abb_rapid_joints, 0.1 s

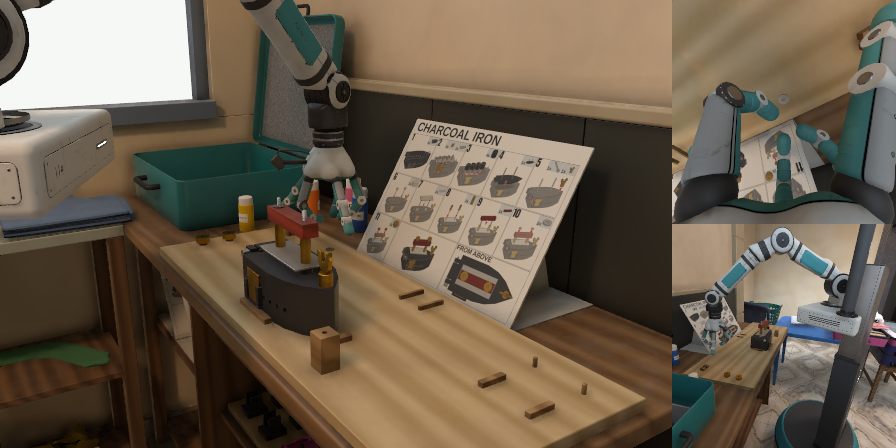R joints -44 56 80 0 43 14, 506 437 79, 0 0 -100, 86 50 0, 30, tips 0 -23 132, 111 -36 131, 13 19 132, -14 18 132, -113 -36 129. Torso joints 768. Base. Camera 398 -746 428, 10 95 -29, 99 -10 -1
MoveAbsJ [-44.4,56.2,80.3,-0.2,43.2,14.5], vmax, fine, tool0;
g_MoveTo 29.8;
Set_thumb [0.0,-23.0,132.4];
Set_index [111.0,-36.3,130.8];
Set_middle [13.3,18.7,132.5];
Set_ring [-13.6,18.2,132.3];
Set_little [-112.7,-36.3,129.4];
Set_torso [768.2];
Set_base [0.0,0.0,0.0];

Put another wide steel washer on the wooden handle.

MoveAbsJ [-44.4,57.3,80.1,-0.2,42.4,14.4], vmax, fine, tool0;
Set_index [113.0,-36.9,128.8];
Set_middle [13.3,18.8,132.4];
Set_ring [-14.0,18.3,132.3];
Set_little [-113.0,-36.3,129.4];
Set_base [0.1,0.0,0.0];
